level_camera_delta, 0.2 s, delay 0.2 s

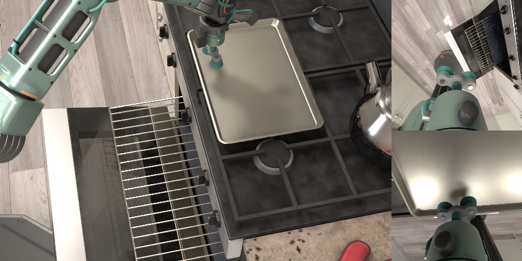R 66 1130 1035, 0 100 0, 38 0 -93, 40. L -345 935 1129, 0 100 0, 87 0 -50, 40. Camera 2116, 2 81 58, 100 -2 0

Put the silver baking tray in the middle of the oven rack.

R500512499500500500500 L500500500
